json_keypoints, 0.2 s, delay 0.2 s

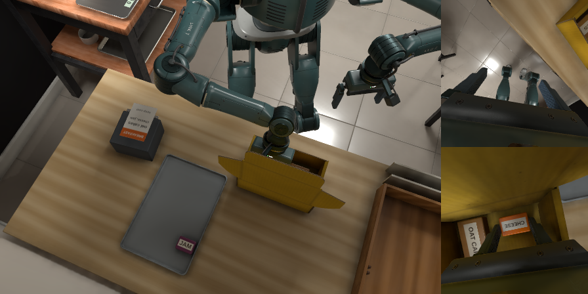R 545 -155 26, 37 -21 -91, -49 -87 1, 59. L 399 120 146, 0 0 -100, 0 -100 0, 110. Base. Camera 878 -299 1014, -41 3 -91, 12 99 -2
{"right": {"points": [501.3, -129.1, 135.2, 564.6, -120.0, 26.1, 525.7, -189.2, 26.7]}, "left": {"points": [398.7, 119.6, 265.8, 398.9, 54.6, 145.8, 398.7, 184.6, 145.7]}, "base": [0.0, 0.0, 0.000]}

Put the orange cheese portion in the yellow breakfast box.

{"right": {"points": [501.0, -129.0, 135.0, 568.1, -113.3, 26.1, 522.1, -195.7, 26.7]}, "left": {"points": [399.2, 119.5, 265.5, 399.2, 54.5, 145.5, 399.1, 184.5, 145.5]}, "base": [-0.1, -0.1, 0.000]}
